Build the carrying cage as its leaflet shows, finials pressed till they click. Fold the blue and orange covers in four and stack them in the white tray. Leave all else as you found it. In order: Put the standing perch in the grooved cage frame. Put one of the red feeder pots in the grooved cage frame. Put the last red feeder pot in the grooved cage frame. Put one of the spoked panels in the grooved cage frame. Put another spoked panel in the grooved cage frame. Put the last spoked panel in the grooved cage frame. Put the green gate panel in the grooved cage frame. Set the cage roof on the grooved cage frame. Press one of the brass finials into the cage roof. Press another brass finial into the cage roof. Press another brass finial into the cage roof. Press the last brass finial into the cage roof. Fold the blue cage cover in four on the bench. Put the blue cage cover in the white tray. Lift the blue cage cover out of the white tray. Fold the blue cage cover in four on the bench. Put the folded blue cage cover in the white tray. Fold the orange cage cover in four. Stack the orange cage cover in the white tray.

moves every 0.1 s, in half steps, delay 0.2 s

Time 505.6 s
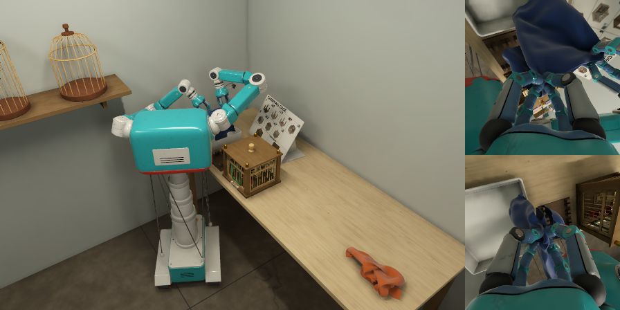C536 R488771744526593474457488411002t500492621i513500621m500508622r489500619e537719720 L462770727564576486529493595000t500510623i507500619m500496622r490500621e370774738

L503504490
hold
hold
hold
hold
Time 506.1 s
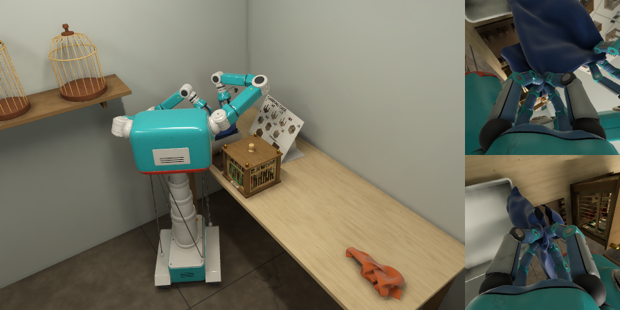C536 R489773741526593473456486411002t500492621i513500621m500508622r489500619e538720719 L463773724565574482530496595000t500510623i507500619m500496622r490500621e370776738

hold
hold
R500498498
hold
hold
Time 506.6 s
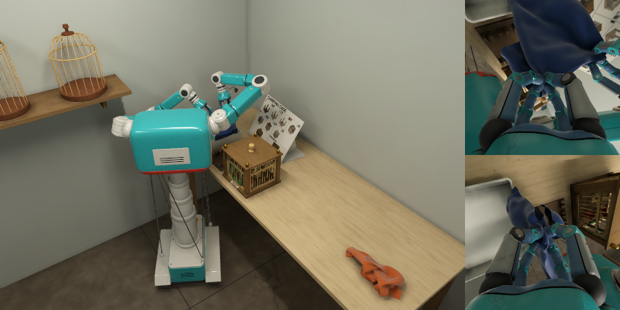C536 R490773741526593473456486411002t500492621i513500621m500508622r489500619e538720719 L463773724565574483530496595000t500510623i507500619m500496622r490500621e370776738

hold
hold
hold
hold
hold
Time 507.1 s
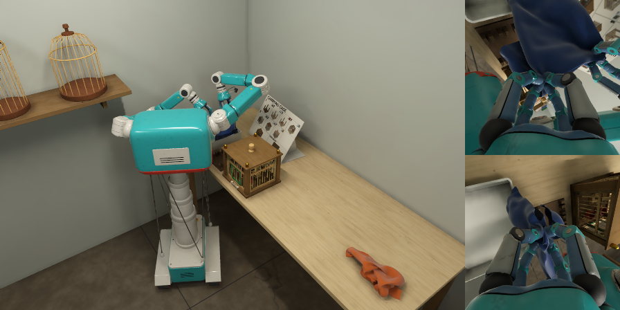C536 R489773741526593473457486411002t500492621i513500621m500508622r489500619e538720719 L463773724565574483530496595000t500510623i507500619m500496622r490500621e370776738

hold
hold
hold
hold
hold
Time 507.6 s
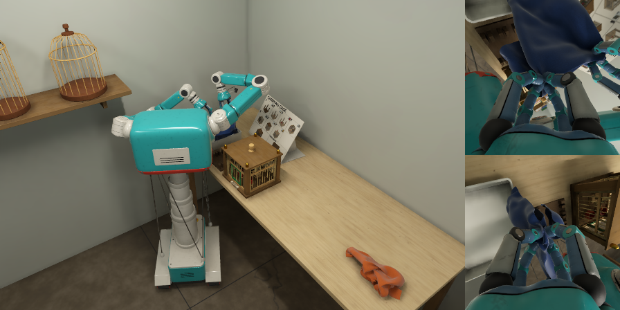C536 R490773741526593473456486411002t500492621i513500621m500508622r489500619e538720719 L463773724565574483530496595000t500510623i507500619m500496622r490500621e370776738

hold
hold
hold
hold
hold
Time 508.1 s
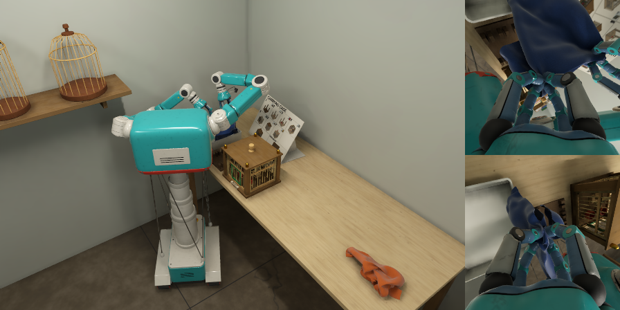C536 R490773741526593473456486411002t500492621i513500621m500508622r489500619e538720719 L463773724565574483530496595000t500510623i507500619m500496622r490500621e370776738

R496512508500500502500 L496512506500502502500
R491526515502500502500 L491526513500502504500
R487530521502500504500 L487530519502500506500
R485528521504500504500 L485526521502500506500
R485522521504500504500 L485522521503500508500
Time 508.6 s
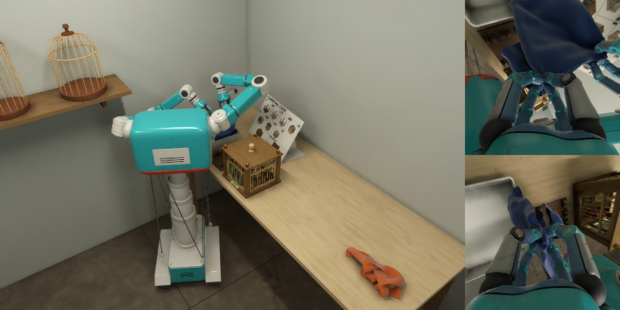C536 R488778744524593473457486411002t500492621i513500621m500508622r489500619e537722721 L462777727563576482531496595000t500510622i507500619m500496622r490500621e368778738

R485518523504500504500 L485518523503500510500
R482516527506500504500 L482514527505498510500
R482514529506500504500 L480512529505498512500
R480512531506500504500 L480512529505500512500
R480510531506502504500 L480512529505500510500
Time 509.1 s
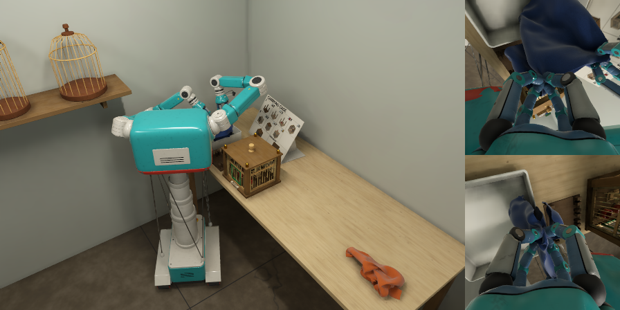C536 R483784751521595477457487410002t500492621i513500621m500508622r489500619e534724726 L457783734556582486531496595000t500510622i507500619m500496622r490500621e364776739

R480510531506500504500 L478512531505500510500
R478512531506500504500e481502519 L478512531505498512500
R480514529506500504500 L480514527505498512500
R480516529506500504500 L482516527505500510500
R482518527504500506500 L482516527505500510500
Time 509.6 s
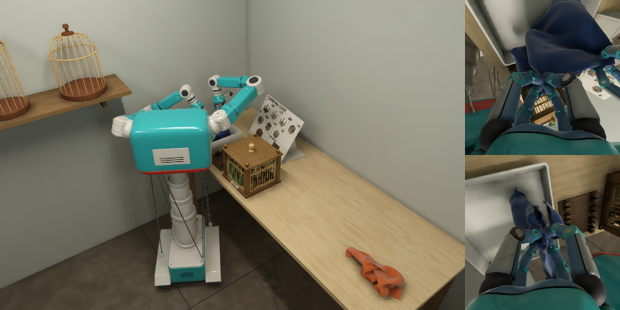C536 R478788759517597481457490410002t500492621i513500621m500508622r489500619e530726731 L452787742548587489530495595000t500510622i507500619m500496622r490500621e362774741

R482518527504500506500 L480516527505498512500
R482518527506500506500 L482518525505498512500
R482518525506500506500 L482520525505500512500
R484520525504500504500 L482520525505500512500
R485518523504500504500 L485518523505500510500
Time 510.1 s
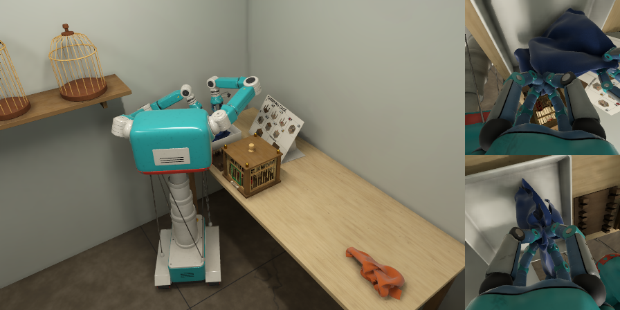C536 R473793767512598485458491410002t500492621i513500621m500508622r489500619e526729736 L447792749539592494530493595000t500510622i507500619m500496622r490500621e360772742

R491512513504500504500 L489512513504500506500
hold
R500496498
hold
hold
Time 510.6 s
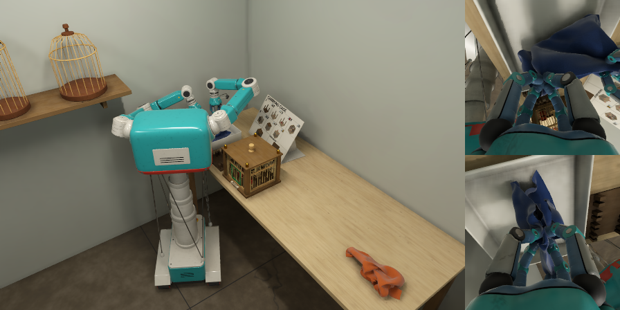C536 R470797771508599487458491409002t500492621i513500621m500508622r489500619e525732737 L444796754533594497531492595000t500510622i507500619m500496622r490500621e359771742

hold
hold
hold
hold
hold
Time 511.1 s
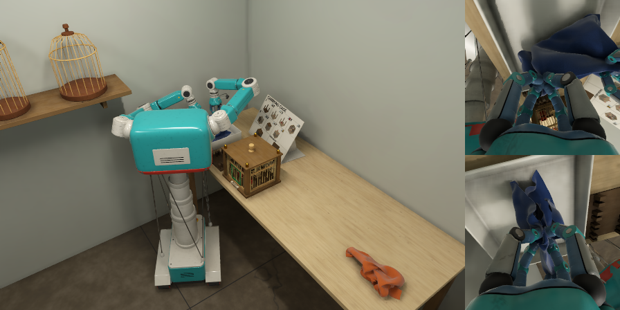C536 R470797771509599487458492409002t500492621i513500621m500508622r489500619e525731737 L444796754533594497531492595000t500510622i507500619m500496622r490500621e359771742

hold
hold
hold
hold
hold
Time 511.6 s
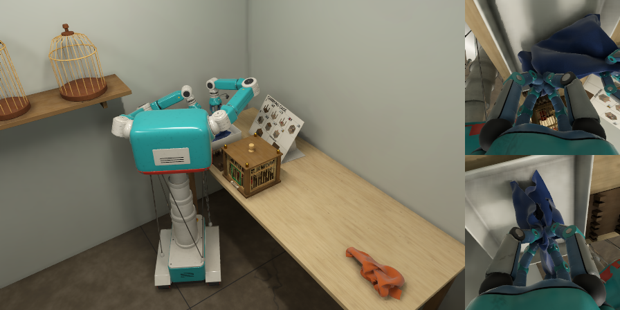C536 R470797771509599487458492409002t500492621i513500621m500508622r489500619e525731737 L444796754533594497531492595000t500510622i507500619m500496622r490500621e359771742

hold
hold
hold
hold
R497500514502500500500 L497500512502500504500
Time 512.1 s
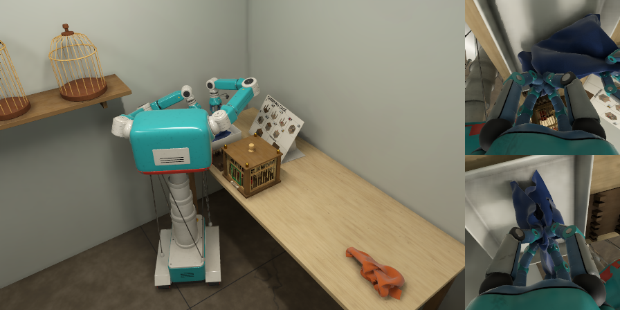C536 R470797771509599487458492409002t500492621i513500621m500508622r489500619e525731737 L444796754533594497531492595000t500510622i507500619m500496622r490500621e359771742

R494502530504500502500 L494504526504500506500
R494506536504500502500 L494508532505498508500e508496499
R494506534504502502500 L494510532505498508500
R494508532506502502500 L494510530503500508500
R494510530506500502500 L494510528503500508500
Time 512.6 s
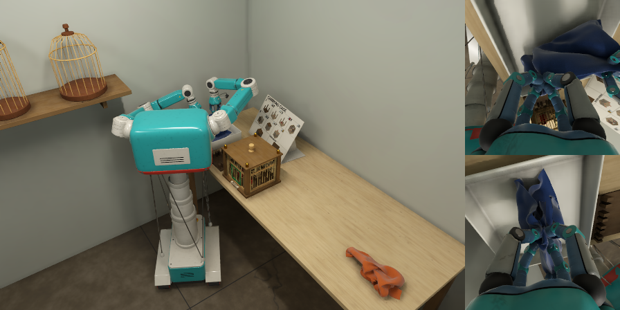C536 R469798777507599489458493409002t500492621i513500621m500508622r489500619e522733740 L443798759529596500530491595000t500510622i507500619m500496622r490500621e361770742

R494512530506500502500e487506509 L492512528504500506500
R494512528504500502500e485502509 L492514526506500506500
R494512528506500502500e490506507 L492516524506500506500
R494516526506500504500 L494518524504500506500
R494520526506500504500 L492520524502500506500
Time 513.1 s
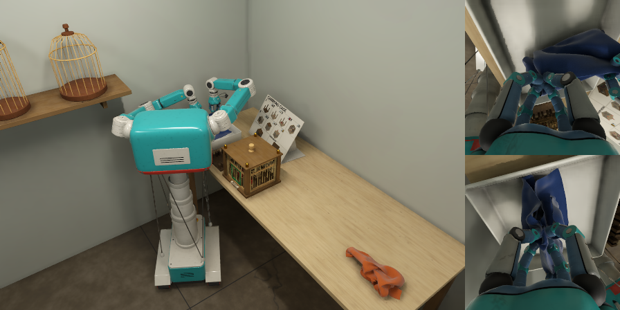C536 R467802785505600493458496409002t500492621i512500621m500508622r489500619e518735743 L441802768523597503531490595000t500510622i507500619m500496622r490500621e362768742

R494522526506500502500 L492522524502498504500
R494524524506500502500 L493524522504498504500
R495524522506500502500 L493526520504500504500
R495524520506500502500 L493526516502500506500
R493526516504500502500 L491528513502500506500
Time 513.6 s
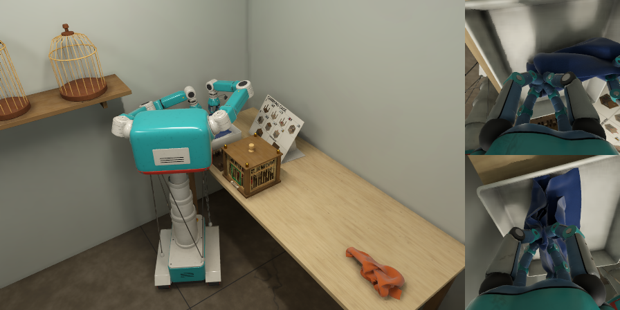C536 R465809792502600498458499409002t500492621i512500621m500508622r489500619e516740745 L439808774519598506530489595000t500510622i507500619m500496622r490500621e364768742

R495528514 L491528511
R495528514 L491528511502500504500
R495530512 L493530510502500506500
R497530512 L494530508
R497532510 L494532508500500504500
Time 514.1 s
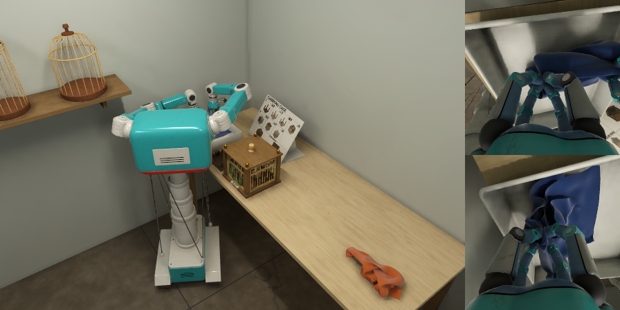C536 R463817797501600499459500409002t500492621i512500621m500508622r489500619e512745747 L437816779514599507531489594000t500510622i507500619m500496622r490500621e366770741

R497530508 L494532506500500504500
R500518504 L496520502
hold
L498498496
hold
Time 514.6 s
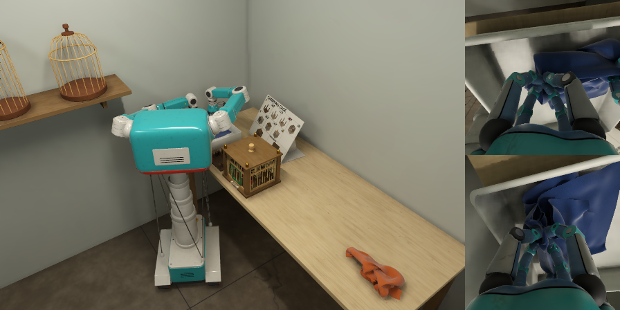C536 R462824799501600499459500409002t500492621i512500621m500508622r489500619e510749749 L436823781512599507531489594000t500510622i507500619m500496622r490500621e367772740

L498498496500500502500
hold
R502494498 L498496496
R507484490 L501488490500500500500
R509472483e519478491 L505478484500500498500
R511468479e521476491 L505472482498500498500
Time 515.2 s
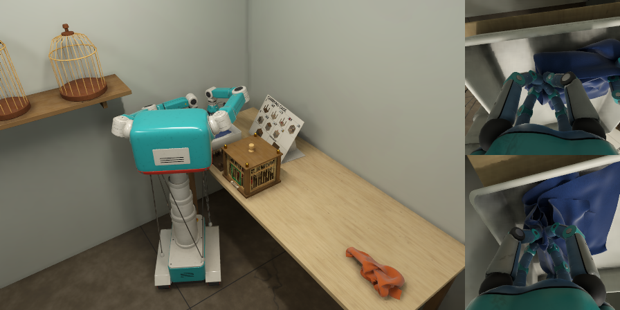C536 R462824798501600499459500409002t500492621i512500621m500508622r489500619e511749748 L436823781512599508531489594000t500510622i507500619m500496622r490500621e367772740

R513468477498502500500e521478487 L505470480498502498500
R513468477e521476487 L507472480498502498500
R514470475498500498500e521482487 L507474478498500498500
R514472475e521486487 L508474476498500496500
R514472475498500500500e521486487 L509474477498500496500
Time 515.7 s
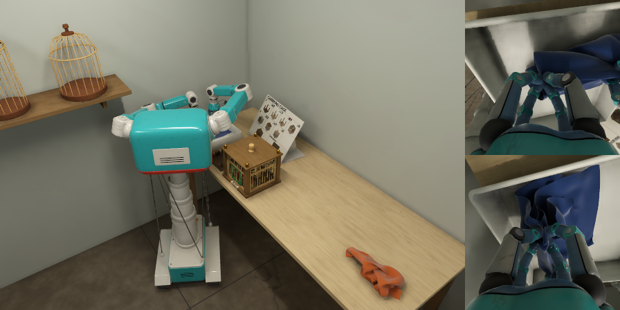C536 R465817793501600499458499409002t500492621i512500621m500508622r489500619e516743745 L438817777514599507531489594000t500510622i507500619m500496622r490500621e365770741

R514472475498500500500e519482487 L509474477496500496500
R514472473498500498500 L510474475496500496500
R514472473496500498500 L510474475496500496500
R514470473496500498500 L510474475496500494500
R516472471496500498500 L512474473496502494500
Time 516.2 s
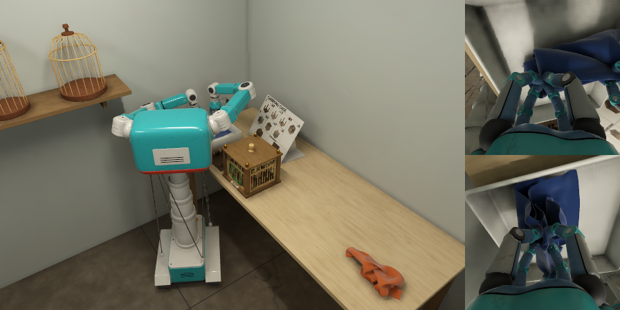C536 R468810787502600497459498409002t500492621i512500621m500508622r489500619e521739742 L441810771518598505531490595000t500510622i507500619m500496622r490500621e364769741

R516472469496500498500 L512474471496502494500
R516474471496502498500 L514476471496500494500
R516476471496502498500 L514478471496500494500e502512496
R516480471496500498500 L516480471497502492500e504512496
R518482469496500498500 L516484471497500492500
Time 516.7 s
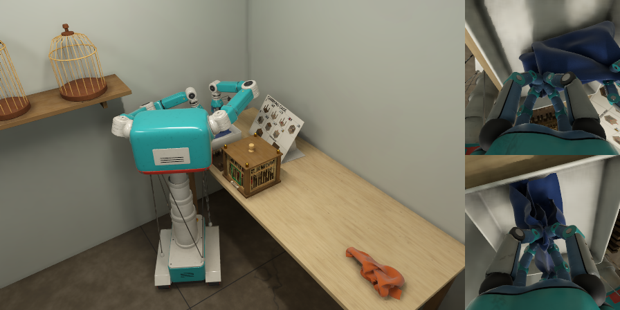C536 R472804780504600494458496409002t500492621i512500621m500508622r489500619e526735738 L445804764524597502530491595000t500510622i507500619m500496622r490500621e364770741

R518486469496500498500 L516486471496500494500
R516490471496500498500 L516490471496500494500
R518492473496500496500 L518492471497500492500
R518494473496500496500 L518492471497502490500
R520494475494500498500 L520492469497502492500
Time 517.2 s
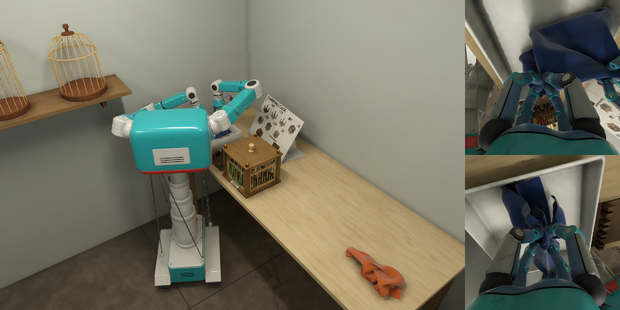C536 R476801773506599491458494409002t500492621i512500621m500508622r489500619e530733734 L449801757530595499530492595000t500510622i507500619m500496622r490500621e365772740

R520496475494500498500 L522494469497500492500
R522496475496500498500 L524496469495500492500
R520496475496500498500 L520496473497500492500
R513496485 L513496481
hold
